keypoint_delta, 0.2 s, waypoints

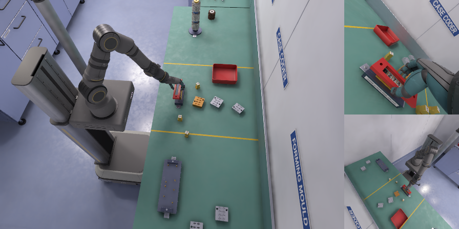R -32 1065 767, 14 99 -2, 98 -14 -12, 33, tips 13 16 104, 19 62 105, 5 62 105. Base. Camera 1142, -5 87 49, 100 6 0

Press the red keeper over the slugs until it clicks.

R504504499517497501487501505t501516497i499492499m501492498
